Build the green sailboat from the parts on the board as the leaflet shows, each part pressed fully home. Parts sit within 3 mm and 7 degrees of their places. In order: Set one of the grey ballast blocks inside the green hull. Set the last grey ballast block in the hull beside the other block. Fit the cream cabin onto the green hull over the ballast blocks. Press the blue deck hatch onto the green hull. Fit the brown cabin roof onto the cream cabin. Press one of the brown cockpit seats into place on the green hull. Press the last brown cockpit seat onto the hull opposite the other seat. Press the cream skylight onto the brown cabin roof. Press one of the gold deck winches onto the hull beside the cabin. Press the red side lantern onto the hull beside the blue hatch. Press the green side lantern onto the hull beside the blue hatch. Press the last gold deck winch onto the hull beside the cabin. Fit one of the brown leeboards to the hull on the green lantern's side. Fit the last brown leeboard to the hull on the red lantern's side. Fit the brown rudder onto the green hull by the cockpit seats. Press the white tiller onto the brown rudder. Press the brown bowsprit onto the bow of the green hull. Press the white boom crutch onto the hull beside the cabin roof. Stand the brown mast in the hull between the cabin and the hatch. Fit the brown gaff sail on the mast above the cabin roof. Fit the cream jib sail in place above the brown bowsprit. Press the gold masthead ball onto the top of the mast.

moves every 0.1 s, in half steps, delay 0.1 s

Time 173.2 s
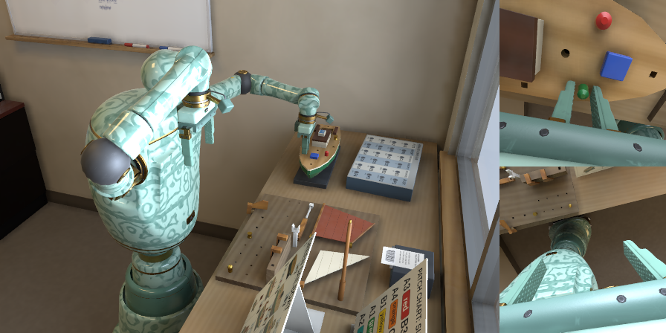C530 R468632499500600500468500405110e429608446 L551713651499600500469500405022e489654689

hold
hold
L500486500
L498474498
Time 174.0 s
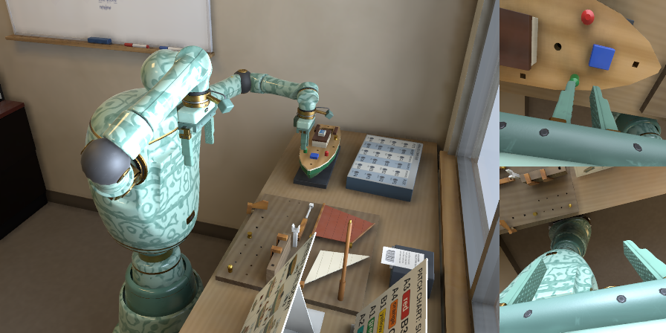C530 R468632499500600500468500405110e429608446 L548706644498600500465499406022e490653688

L455496409501512506500
L453502403503514507508e541496472
L451506402503514507500
L451508400501514504500
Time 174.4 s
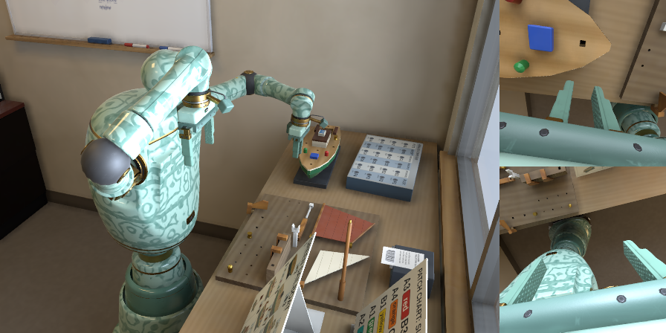C530 R468632499500600500468500405110e429608446 L538706624494600502456500410030e498653682

L453510403501514506500
L453510403501514506500
L451512400503514507500
L451512400503514505500
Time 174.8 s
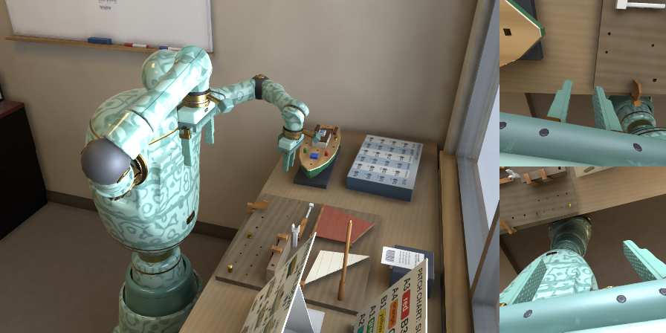C530 R468632499500600500468500405110e429608446 L528708604491599505448499415030e510655671

L453514403501514504500
L451516402501514506500
L452516404503514507500
L453518403503514505500
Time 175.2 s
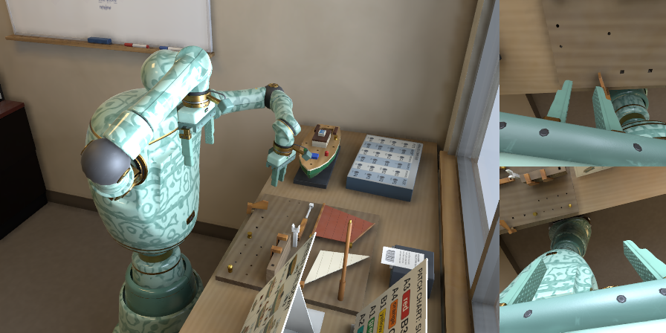C530 R468632499500600500468500405110e429608446 L517712584487599509439499421030e521658652

L453520403501514504500
L452522404501514504500
L454522407503512505500
L455524409503512505500
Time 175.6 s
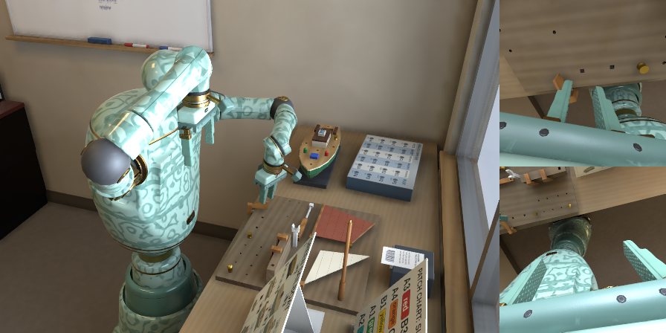C530 R468632499500600500468500405110e429608446 L507716564485598513432499427030e526662630

L460524418501512504500
L464524427502512502500
L469524441502510502500
L475524454
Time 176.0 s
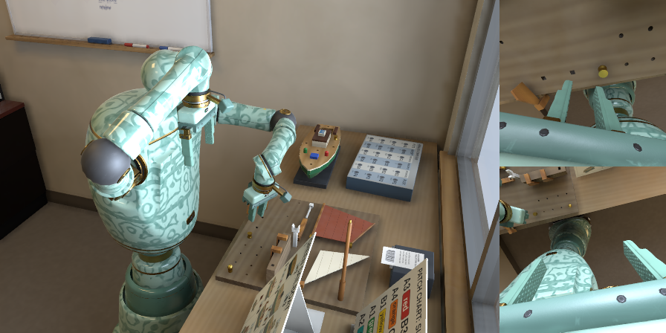C530 R468632499500600500468500405110e429608446 L500720550484597516426499432030e526665615

L482522470500504502500
L488518481
L493512493
hold
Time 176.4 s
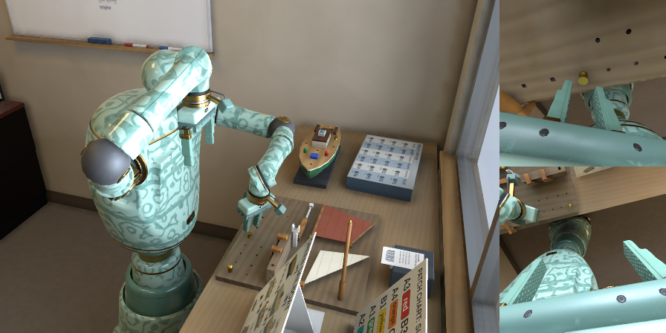C530 R468632499500600500468500405110e429608446 L496725544483597517425498434030e524667606

hold
hold
L500508502
L500516502500502498500
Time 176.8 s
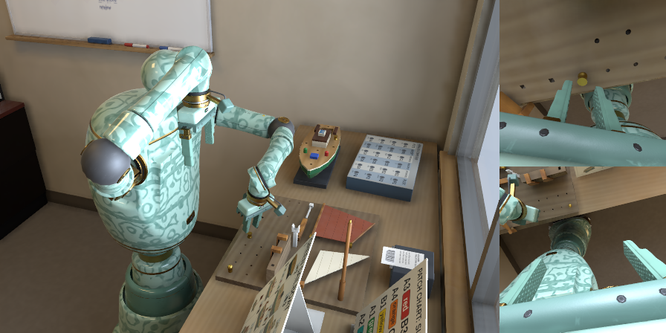C530 R468632499500600500468500405110e429608446 L496726544483597516425498434030e524668606

L497524504
L495528505
L495526505
L497520505
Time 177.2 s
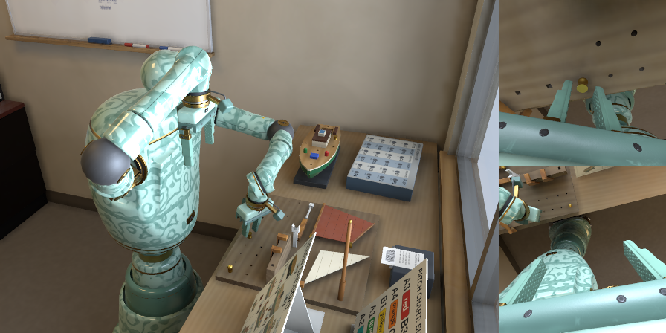C530 R468632499500600500468500405110e429608446 L496731545484597517424499435030e523670606

L497514504
L497510504
hold
hold
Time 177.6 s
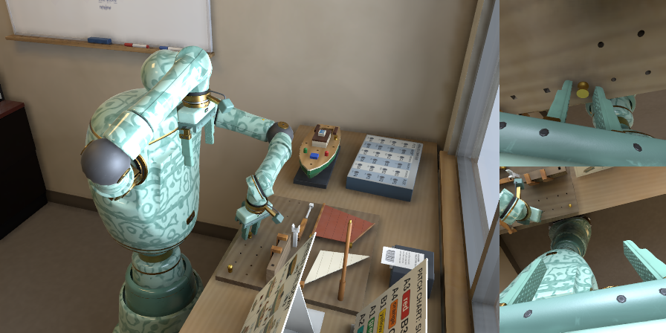C530 R468632499500600500468500405110e429608446 L495733546484597517424499435030e523673607

hold
L500500500500500500470
hold
L498500500
hold
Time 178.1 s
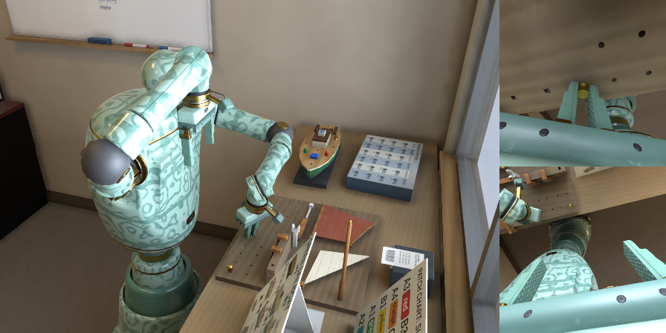C530 R468632499500600500468500405110e429608446 L495733546484597517424499435014e523673607

hold
hold
L500490500
L500478500
L500462502
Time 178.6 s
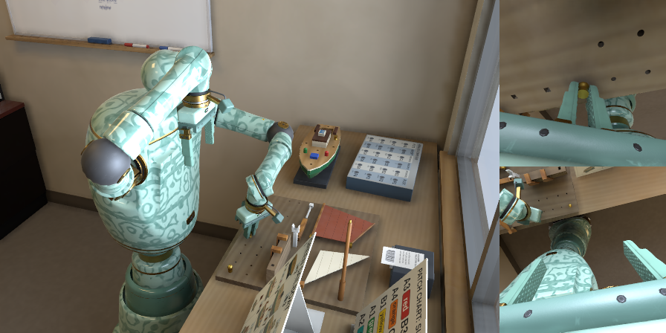C530 R468632499500600500468500405110e429608446 L495732545484597517424499435014e523671607

L499448504500498500500
L504434511
L510424522500498500500
L516420540500496500500
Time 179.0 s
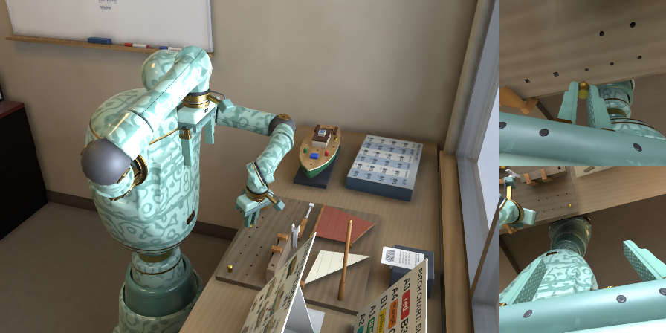C530 R468632499500600500468501405110e429608446 L496719548484597516425499434014e525664610

L523418558500494500500
L530426573502492500500e508460581
L536438583502490502500
L539450590502490502500
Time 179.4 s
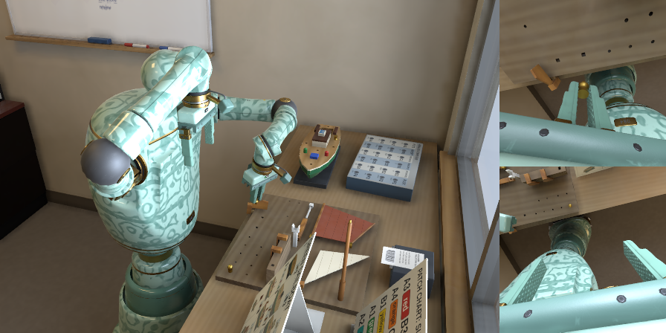C530 R468632499500600501468501405110e429608446 L503704562483597515429499430014e527655625

L540458594502490500500
L541466598502490500500
L543474599502490500500
L542480603502490500500
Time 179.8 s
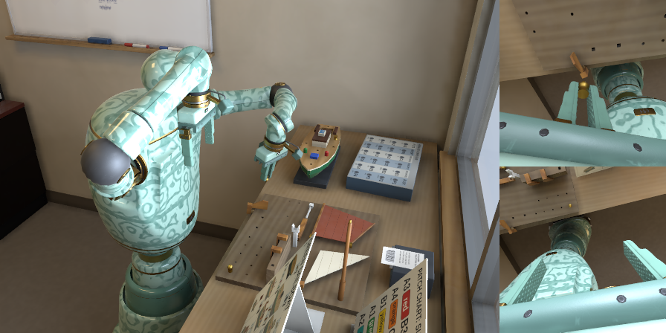C530 R468632499500600501468501405110e429608446 L512696581482597514434498425014e523649647

L542484603500488500500
L545488601500488500500
L544492603502488500500
L544496603502490500500
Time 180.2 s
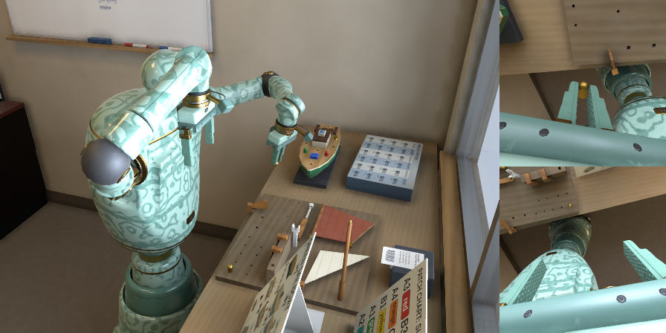C530 R468632499500600500468501405110e429608446 L520694599481597512440498420014e516646662

L544498603502490498500
L544500603502490498500
L544504603502488500500
L546506603502488500500
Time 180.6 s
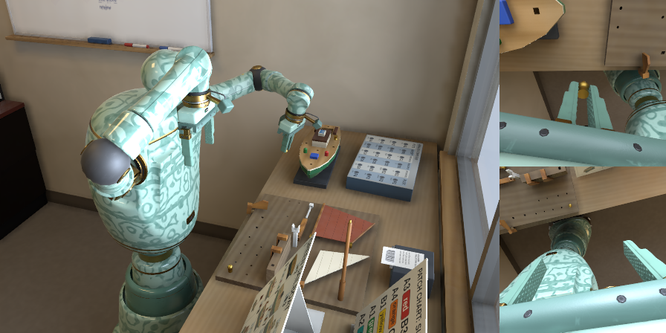C530 R468632499500600500468501405110e429608446 L531694623480597511447498415014e502646678

L546508603502490500500
L544510603502490498500
L544512603502490498500
L544514603502488500500
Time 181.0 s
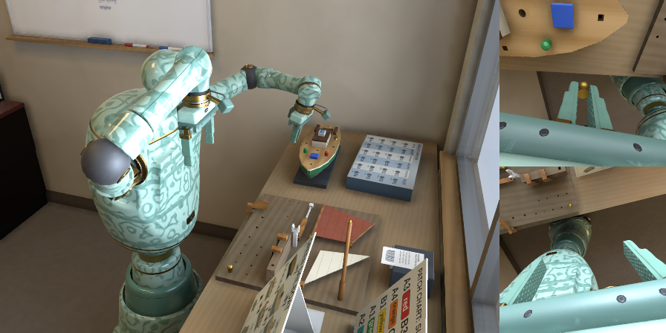C530 R468632499500600500468501405110e429608446 L540695643479597509453499412014e495647685

L546516605502488500500
L546520603502490498500
L543522601502490498500
L540522596502490498500
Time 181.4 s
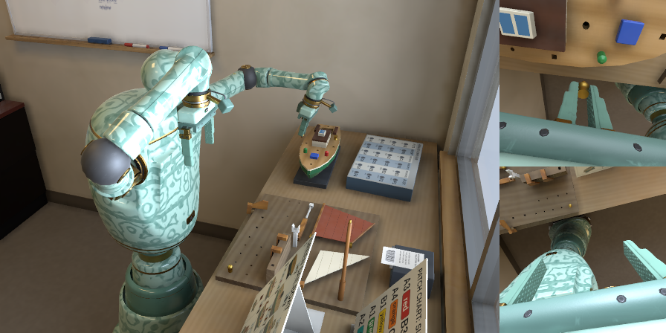C530 R468632499500600500468500405110e429608446 L550699664478597508461498408014e493648686

L537522589502490498500
L535522579502492500500
L529522567502494500500
L523522556502496498500
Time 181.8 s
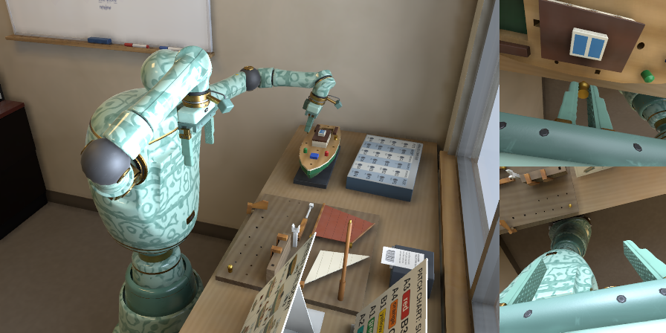C530 R468632499500600500468500405110e429608446 L557703680477597506466498406014e497649683

L517522544502496498500
L512520529
L507516518
L502510509
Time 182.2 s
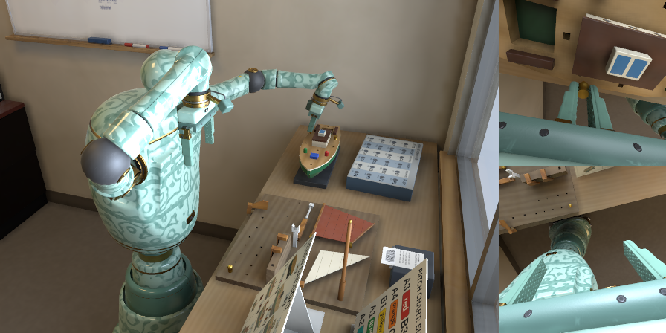C530 R468632499500600500468500405110e429608446 L560707686478597506468499405014e499650682

hold
hold
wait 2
L502502500502498500500
L502506502
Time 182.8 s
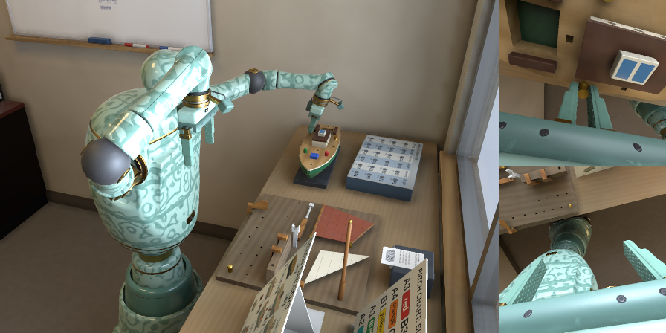C530 R468632499500600500468500405110e429608446 L560708687478597507468499405014e499650681

L502510500
L500510500
L500510500
L498510500
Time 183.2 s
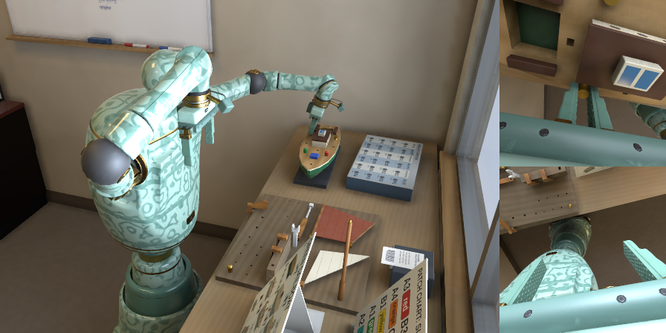C530 R468632499500600500468500405110e429608446 L561710687477597507469500405014e500651681

L498510500
L498508500
L500504500
hold
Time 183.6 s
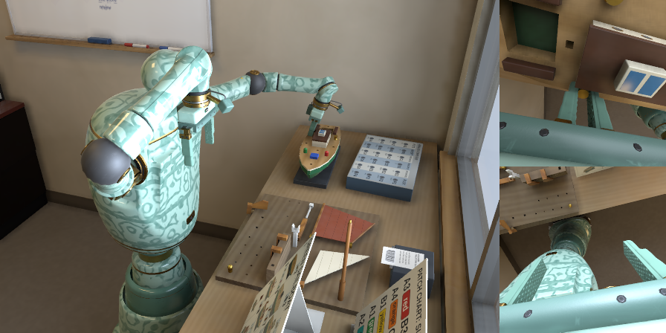C530 R468632499500600500468500405110e429608446 L561713687477597507469500405014e500652681

hold
hold
L498504500
L500510500
L500514500
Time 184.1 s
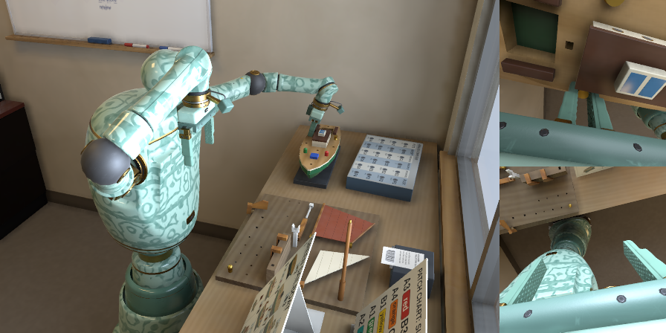C530 R468632499500600500468500405110e429608446 L561713687478597507469500405014e500652681

L500518500
L500520500
L500516500
L500508500
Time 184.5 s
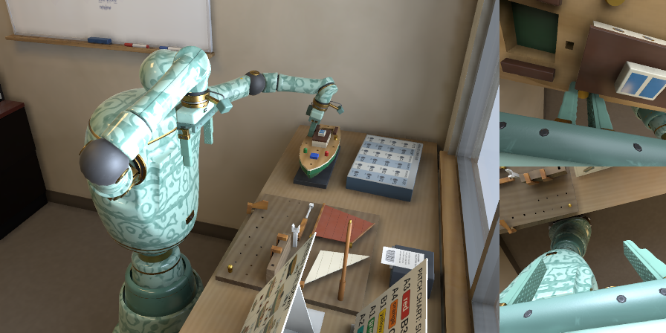C530 R468632499500600501468501405110e429608446 L561713687478597507469500405014e501652680

L500498500
L500496498
L500496498
hold
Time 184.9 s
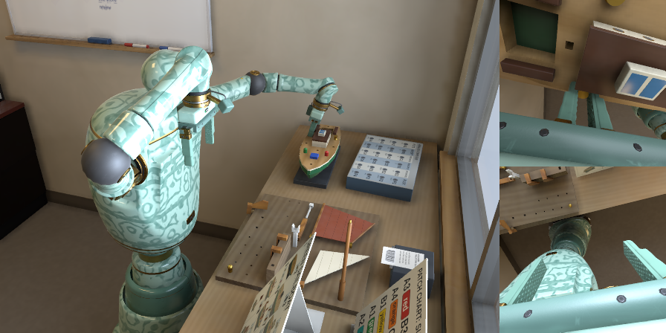C530 R468632499500600500468500405110e429608446 L561713687477597507469500405014e500652681

hold
L500498500
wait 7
L500500500500500500510
L500500500500500500509
hold
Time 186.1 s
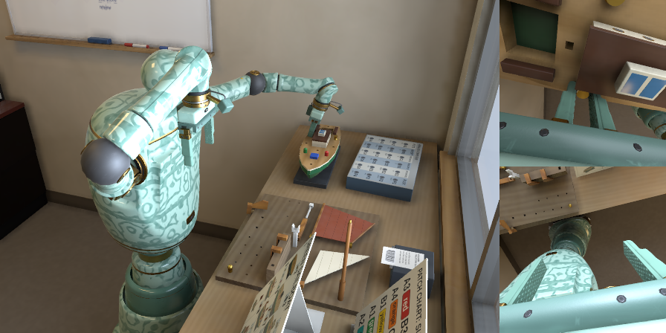C530 R468632499500600500468500405110e429608446 L561713687478597507469500405024e500652681

hold
L498498500
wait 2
L500498500
L502486498
L505472495
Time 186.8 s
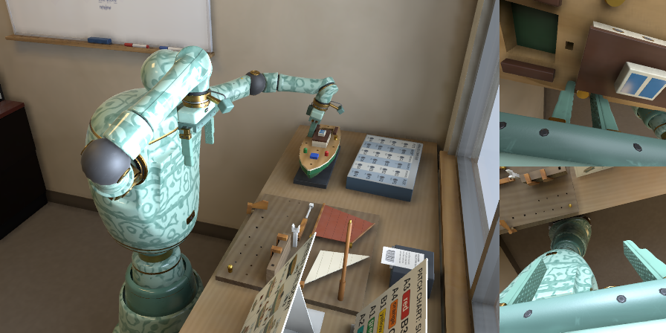C530 R468632499500600500468500405110e429608446 L561712687477597507469500405023e500652680

L504456482
L501450467
L495450446
L489454422
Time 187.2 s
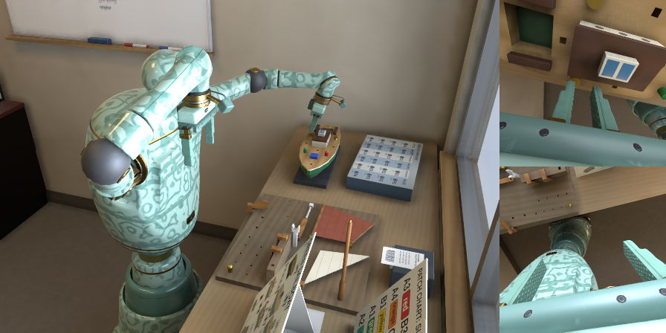C530 R468632499500600500468500405110e429608446 L561702681478597507469500405023e500648680

L484460407
L482462398498500500500
L481466394
L479472392
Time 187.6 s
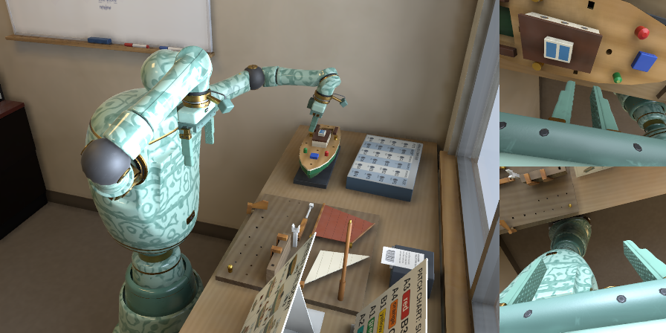C530 R468632499500600500468500405110e429608446 L558695663478597507469500405023e500646681

L480476390
L479478392
L477480391
L477482391
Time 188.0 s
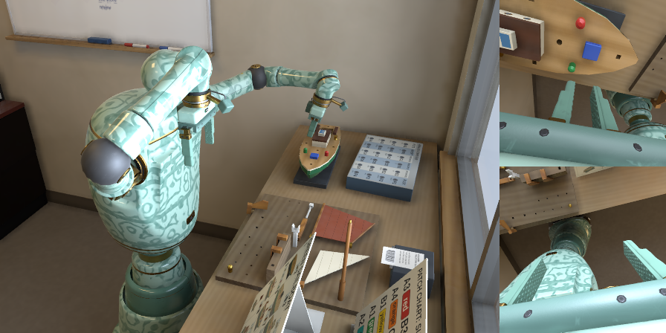C530 R468632499500600500468500405110e429608446 L553690638478597507469500405023e505644676

L477484391498500500500
L478486389
L478488389
L477490391
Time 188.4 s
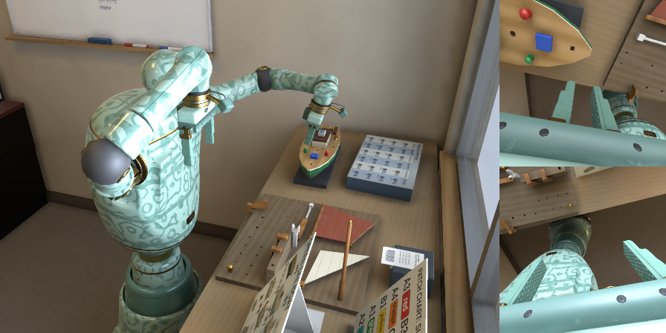C530 R468632499500600500468500405110e429608446 L549687618479597507468500405023e510644669

L477492391500502500500
L477492391
L475494391
L477496391
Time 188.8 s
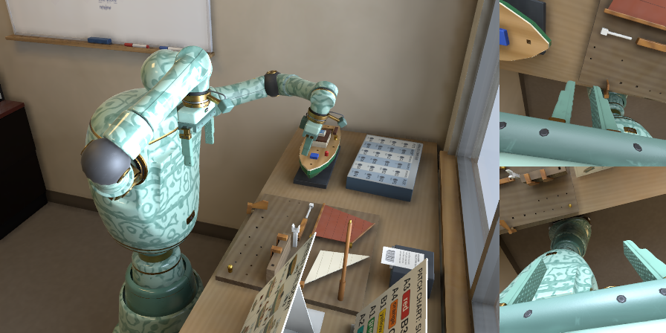C530 R468632499500600500468500405110e429608446 L543686593479597508468500405023e520644652

L475500391
L475502391
L475504391
L475506393498500498500
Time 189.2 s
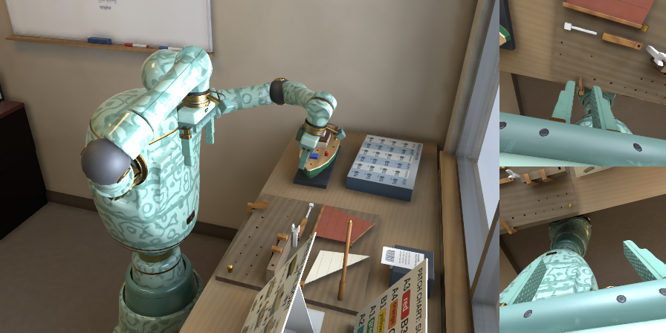C530 R468632499500600500468500405110e429608446 L538686570478597508468500405023e525645634

L475510393
L475516393
L475520393e497524403
L474526397
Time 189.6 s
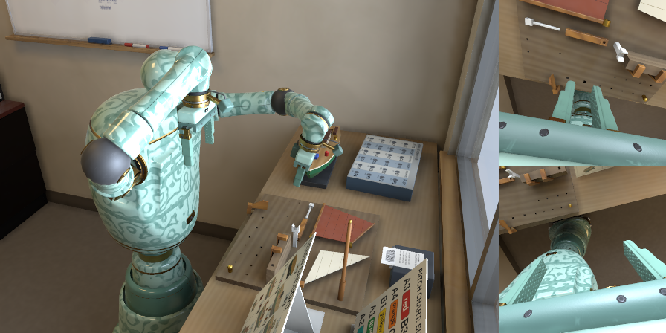C530 R468632499500600500468500405110e429608446 L532689548479597508468500405023e526648614

L475534401
L476542407
L477550422
L480554437
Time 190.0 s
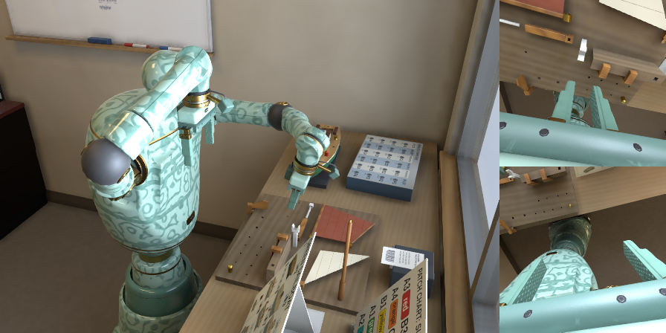C530 R468632499500600500468500405110e429608446 L526698529479597508468500405023e522653595

L486554458
L489552475
L492542490
L495530497
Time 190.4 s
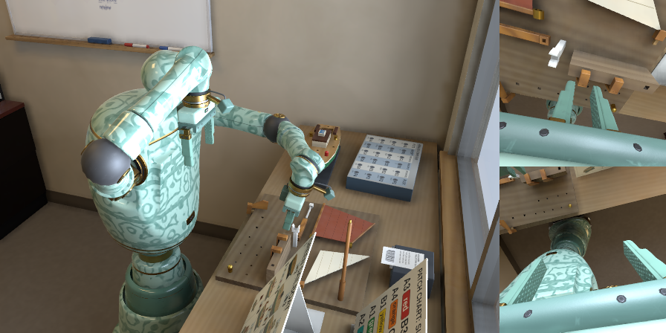C530 R468632499500600500468500405110e429608446 L524707522479597507468500405023e520658590

L498516502
hold
hold
hold
L498510500498502500500
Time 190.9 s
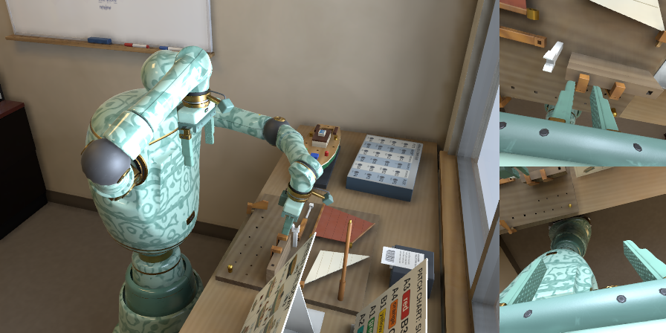C530 R468632499500600500468500405110e429608446 L523710522479598507468500405023e520661590

L494522499498502498500
L494530501
L493530503
L495524503
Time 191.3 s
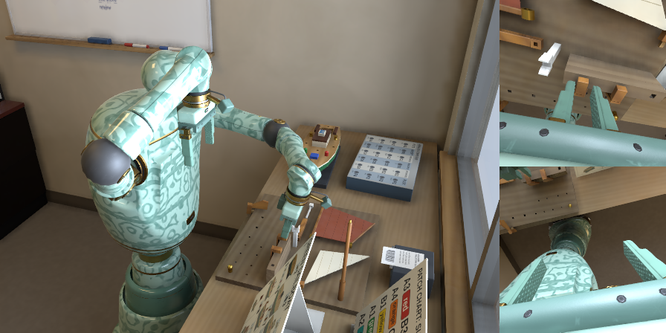C530 R468632499500600500468500405110e429608446 L522715522480598506467499406023e519664590

L496514501
L498506502
hold
hold
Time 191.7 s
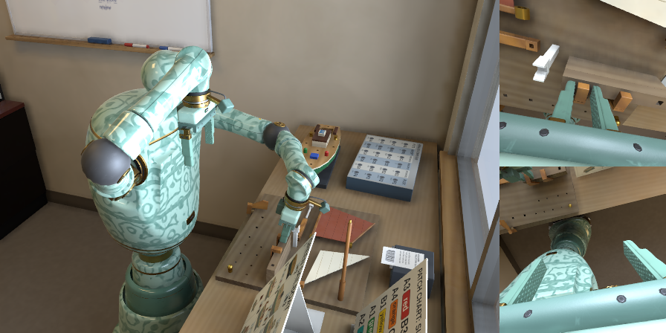C530 R468632499500600500468500405110e429608446 L522718522480598506467499406023e519666591

L498500500500500500477
hold
hold
hold
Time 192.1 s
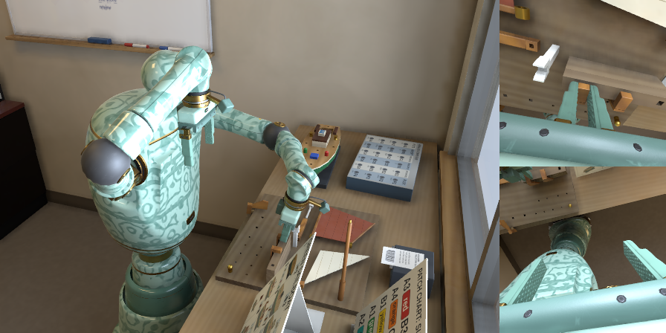C530 R468632499500600500468500405110e429608446 L522718522480598506467500406015e519666591

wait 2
L500488500
L500476500
L500460502
L500448508
L503438525e512472523
